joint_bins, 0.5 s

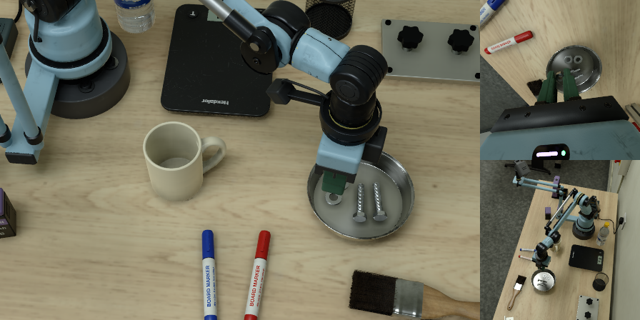R joints 28 29 114 0 90 -16, 398 -212 991, 0 0 -100, 21 98 0, 17. Camera 312 -700 1820, -4 52 -85, 100 8 0

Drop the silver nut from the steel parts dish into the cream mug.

141 61 122 128 128 115 1
